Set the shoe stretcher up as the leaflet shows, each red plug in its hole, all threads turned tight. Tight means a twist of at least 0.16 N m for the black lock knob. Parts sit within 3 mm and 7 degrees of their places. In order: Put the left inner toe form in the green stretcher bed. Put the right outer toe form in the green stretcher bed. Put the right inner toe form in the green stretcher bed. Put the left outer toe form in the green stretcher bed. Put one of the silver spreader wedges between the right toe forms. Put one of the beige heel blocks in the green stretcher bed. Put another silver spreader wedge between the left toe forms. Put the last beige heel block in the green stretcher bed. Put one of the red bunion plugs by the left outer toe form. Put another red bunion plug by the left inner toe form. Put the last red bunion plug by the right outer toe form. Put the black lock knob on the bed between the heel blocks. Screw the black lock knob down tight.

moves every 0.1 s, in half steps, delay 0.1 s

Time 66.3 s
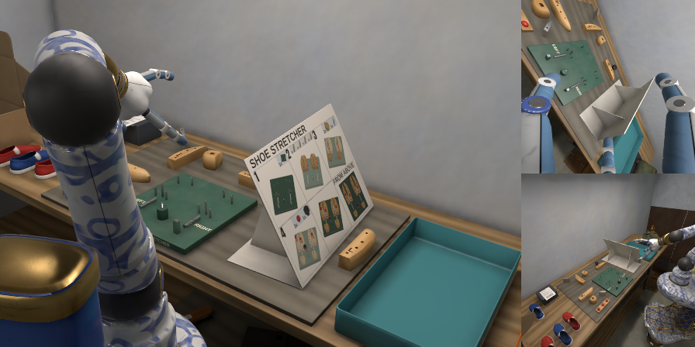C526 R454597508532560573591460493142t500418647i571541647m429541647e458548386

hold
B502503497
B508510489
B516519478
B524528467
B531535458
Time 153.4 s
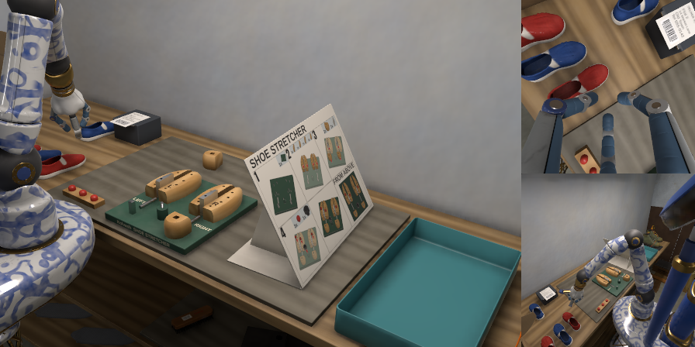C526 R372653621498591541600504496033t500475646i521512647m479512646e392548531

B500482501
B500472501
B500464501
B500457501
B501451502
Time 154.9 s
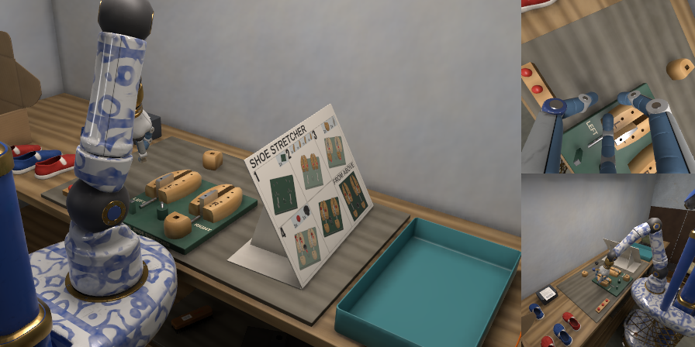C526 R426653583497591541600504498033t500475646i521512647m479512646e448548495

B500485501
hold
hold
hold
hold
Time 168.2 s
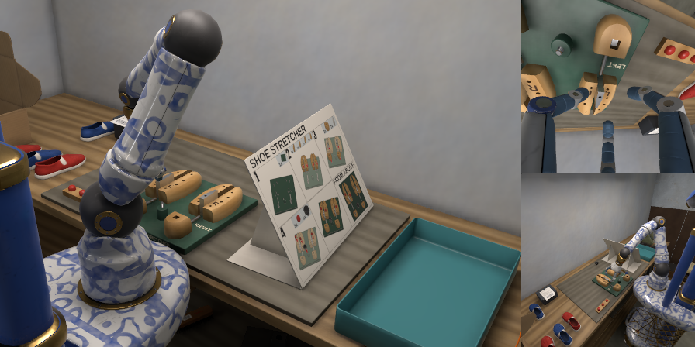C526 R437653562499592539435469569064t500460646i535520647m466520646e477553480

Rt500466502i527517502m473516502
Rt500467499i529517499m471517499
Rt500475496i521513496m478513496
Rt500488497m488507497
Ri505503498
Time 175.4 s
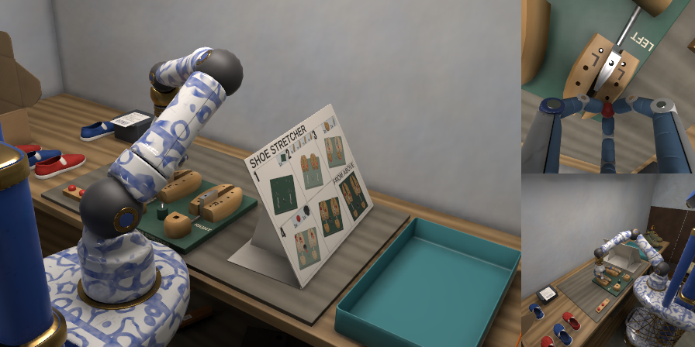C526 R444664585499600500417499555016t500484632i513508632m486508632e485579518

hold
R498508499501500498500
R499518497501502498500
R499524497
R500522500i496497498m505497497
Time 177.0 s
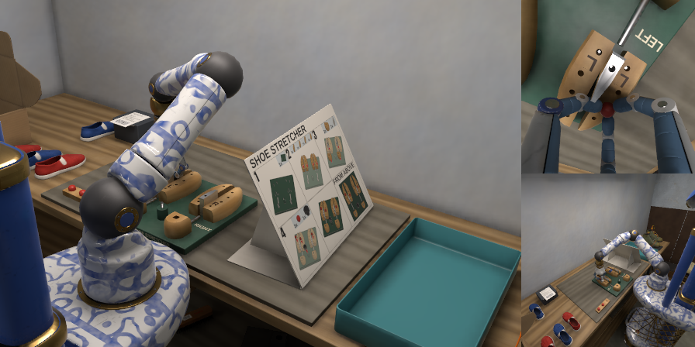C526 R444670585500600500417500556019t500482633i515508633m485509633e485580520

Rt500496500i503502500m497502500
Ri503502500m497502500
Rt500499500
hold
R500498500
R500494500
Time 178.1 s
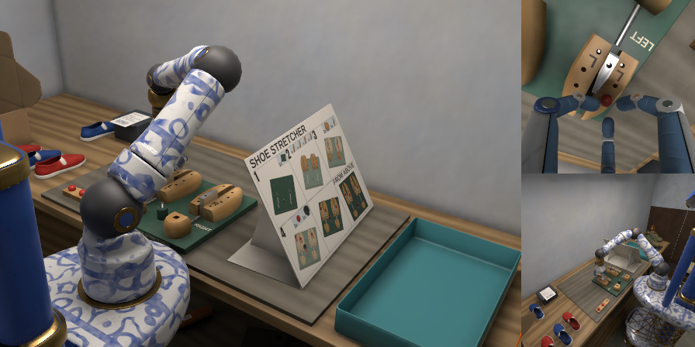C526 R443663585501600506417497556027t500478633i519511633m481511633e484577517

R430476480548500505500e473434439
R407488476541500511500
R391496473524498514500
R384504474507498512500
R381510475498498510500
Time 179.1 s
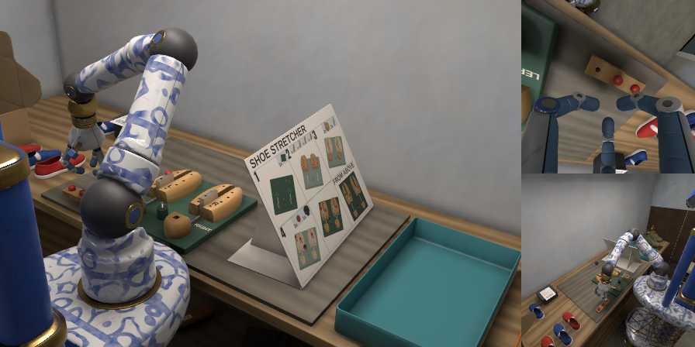C526 R392665574495599514418488556027t500478633i519511633m481511633e462570524

R476538495479500492500
R490528498491500496500
R498512499
hold
hold
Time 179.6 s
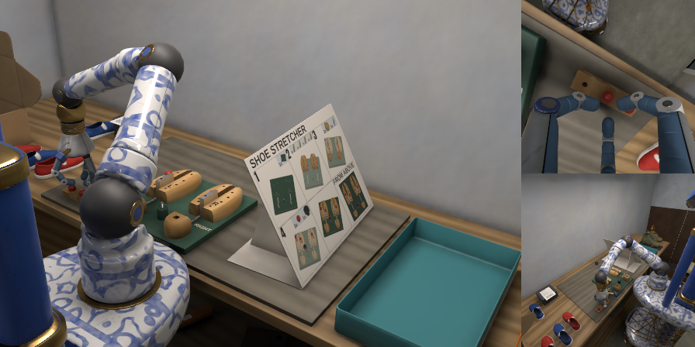C526 R388672573501600499417501556027t500478633i519511633m481511633e453580535

hold
R502520501502500501500
R502540501504498502500
R502540501
R501530498
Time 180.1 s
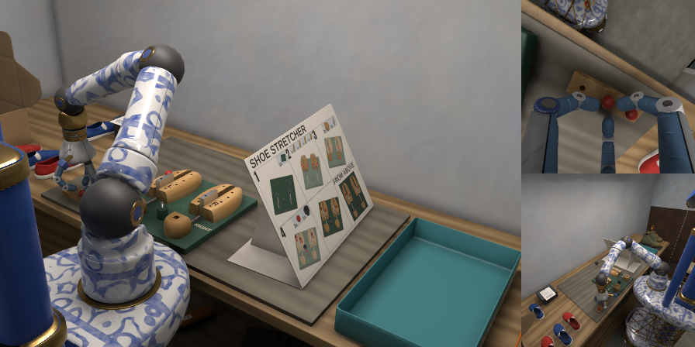C526 R388677573500600501417500556027t500478633i519511633m481511633e453581536

R501516498
hold
R500500500
R500500500
Rt500503500i497499500m503498500
Rt500506500i495498500m504497500
Rm504497500
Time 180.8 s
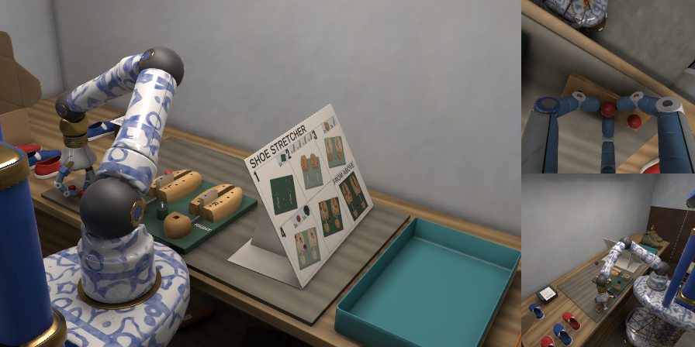C526 R388680573500600501417499556027t500479633i519510633m482511633e453583537

Rt500504500i495497500m505497500
Rt500504500i495497500m505498500
Rt500500499i498498498m502499498
Rt500502498i496497496m504498496
Rt500502497i495497495
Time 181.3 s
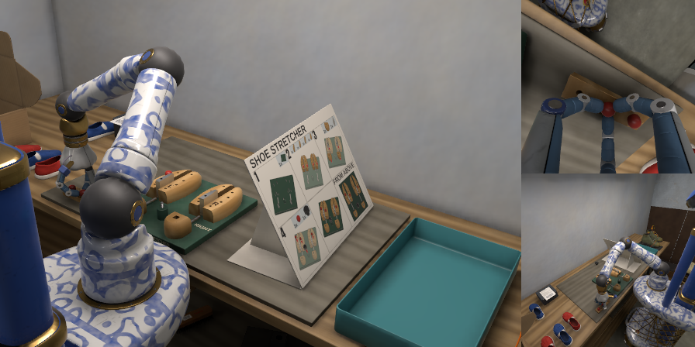C526 R388680573500600501417499556017t500484633i514508634m486508633e453583537

Ri495498497
hold
Rt500502499i496498498
hold
hold
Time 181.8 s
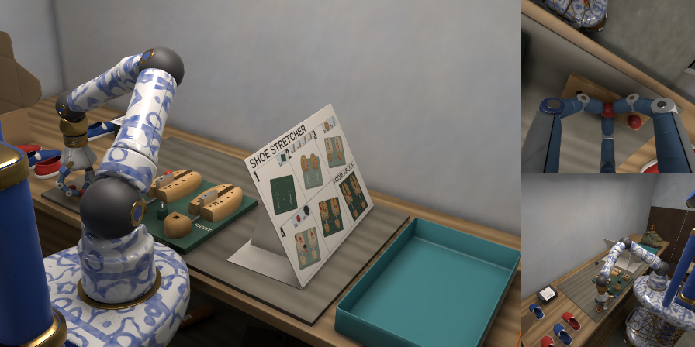C526 R388680573500600501417499556016t500484632i514508632m486507632e453583537

R500480500
R503456499e510484487
R518432491e524468473
R537420482e536454457
R568426468e558446439
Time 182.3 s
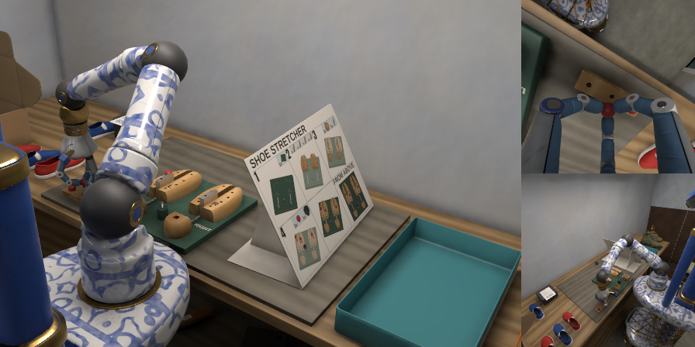C526 R391670572500600502417499556016t500484632i514508632m486507632e455579534

R595446454499498502500e576448423
R613464447501498503500e586454410
R617480449501496503500e585466408
R622490458502494505500e587482408
R625496473502492505500e587500413
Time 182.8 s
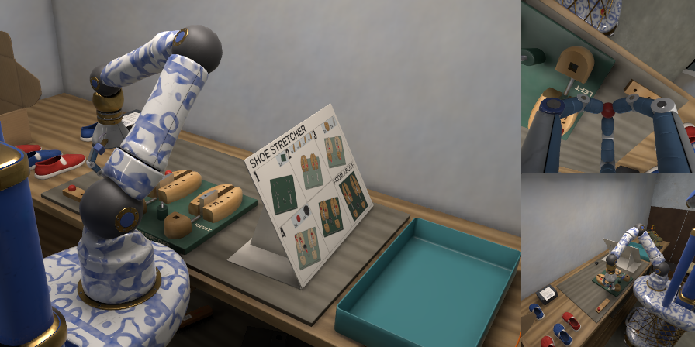C526 R418659560498600504416496553016t500484632i514508632m486507632e475566512

R625500501504492506500e581520432
R617502528503492508500e575536453
R598510550506490507500e559544483
R576518560506490505500e541546506
R546524548503494504500
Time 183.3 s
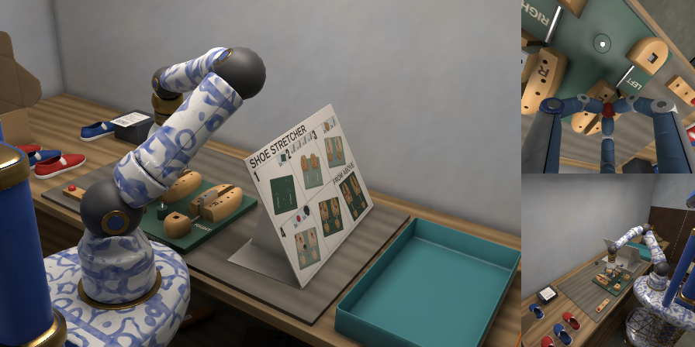C526 R447660566490599507412488546016t500484632i514508632m486507632e496572496

R522526528502498501500
R507518512
Rm503498499
hold
hold
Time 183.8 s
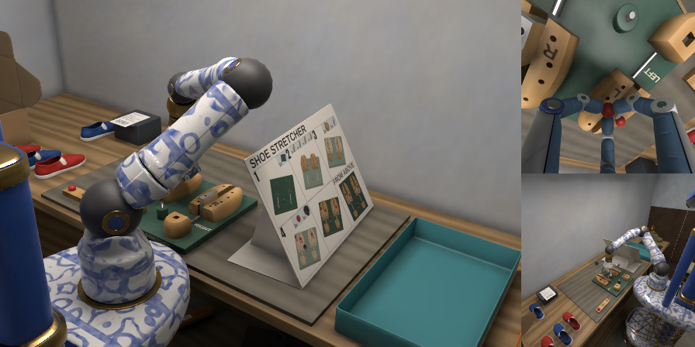C526 R452664571489599508411486544016t500484632i514508632m486507632e499578499

R497508501
R497516501
R498518499
R498518499502500501500
R499516502
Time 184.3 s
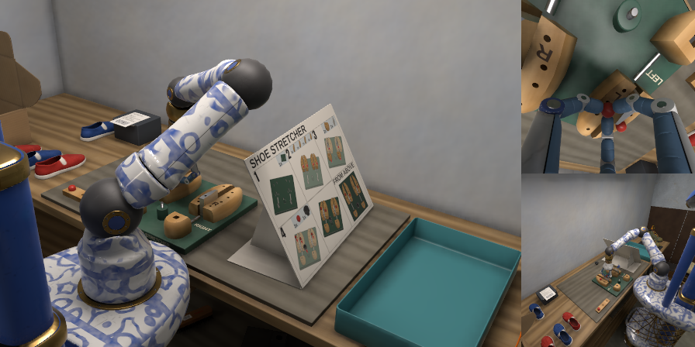C526 R452667571489599508411486544016t500484632i514508632m486507632e499578500

R499510502
R500504500
hold
R500500500
hold
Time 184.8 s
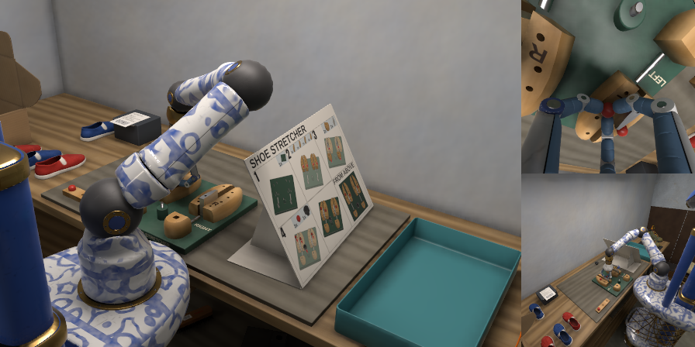C526 R452669571488599509411486544016t500484632i514508632m486507633e500579501

Ri497498498m503498498
Rt500501500i499499500m501499500
Rt500499500i501500500m499500500
Rt500498500i501501500m499501500
Rt500498500i502501500m498501500
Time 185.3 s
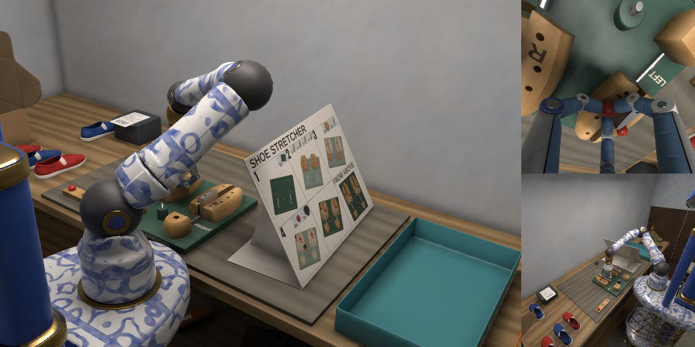C526 R451669572488599509411486544018t500483632i515508633m485507633e500579501

Rt500497500i502502500m498502500
Rt500496500i503502500m497502500
Rt500498500
Ri502502500
Ri502501500
hold
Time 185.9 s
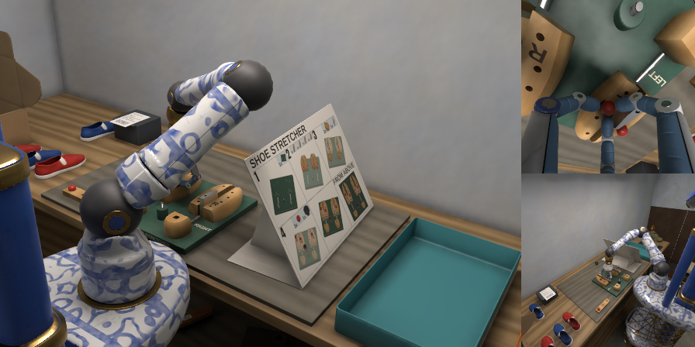C526 R452669572488599509411486544026t500479632i518510633m481510633e500579501

R500496500
R498490499i501501500
R496478500501500498500
R491468500506500496500t500499500m499501500
R471468502518500491500e476464484
R445472503530500488500m500501500
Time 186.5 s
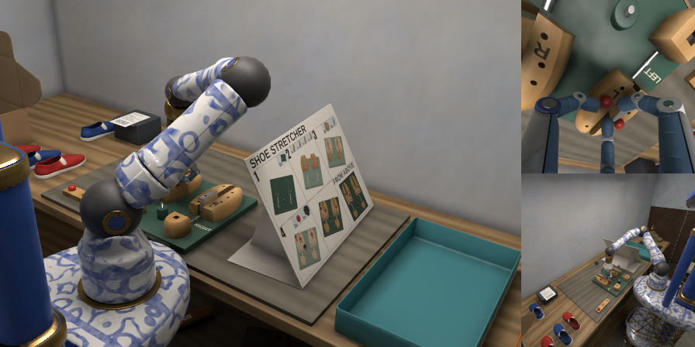C526 R451665572490599511411486544027t500479632i519511633m481510633e498576500

R420482506536498490500
R404490506536496495500
R393496507526494501500e432462523
R385500510514494507500e445486543
R383502514506492510500e453504558
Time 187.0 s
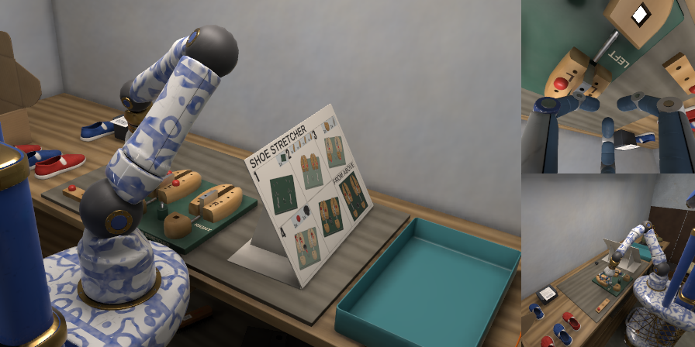C526 R429660574496592538409481537028t500478632i519511633m481511633e482563500

R385502514500492509500e457514564
R383504514492492507500e456528574
R387508515483492503500e452542583
R397514518473494496500e441558594
R409520515463494489500
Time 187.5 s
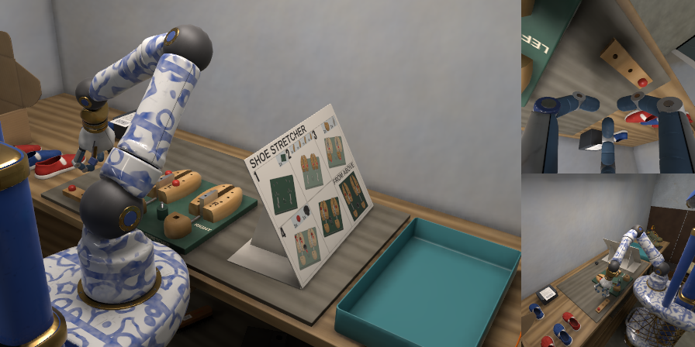C526 R397662578488593534408476532028t500478632i519511633m481511633e468568519

R426526512460496486500
R443532509466496484500
R465534504477498487500
R482532500487500494500
R496518500495500497500
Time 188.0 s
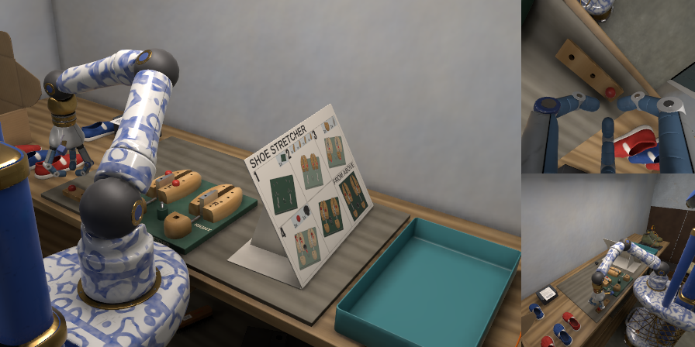C526 R379669579499600503406498533028t500478632i519511633m481511633e449585539

hold
hold
R499498502502500501500
R499502502
R500520500
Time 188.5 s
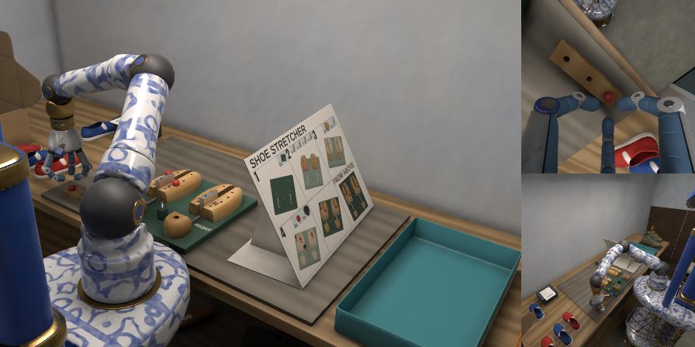C526 R379672579500600501405500533028t500478632i519511633m481511633e447587540

R500538500502500501500
R500540500e499520511
R500532500e500518509
R500518500e500510504
Re499504502
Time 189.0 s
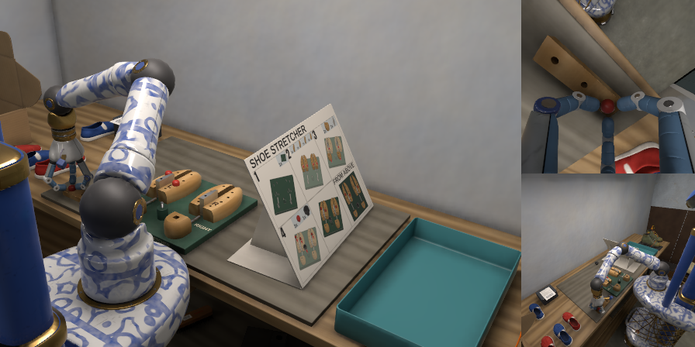C526 R379680580500600501405499533028t500478632i519511633m481511633e447591542

hold
hold
Rt500505501i496498500m505497500
hold
Rt500505500i496498500
Rt500504500i496497500m505497500
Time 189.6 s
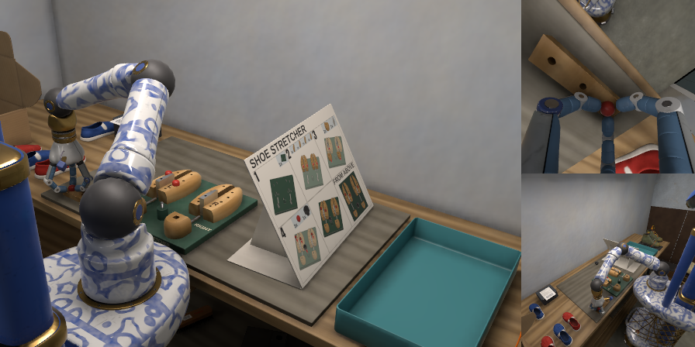C526 R378680580500600501406499533022t500482633i517510633m484509633e447591542

Rt500499500i496497500m505497500
Rt500499499i499500499m501500499
Rt500502498i497499498m503499497
Rt500505497i496498496m504498496
Rt500504498
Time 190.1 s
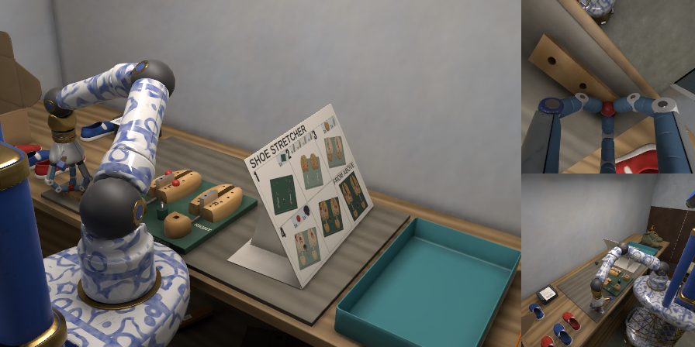C526 R378680580500600501405499533018t500482633i515509633m487507633e447591542

hold
hold
R502480501
R503456499
R506428496
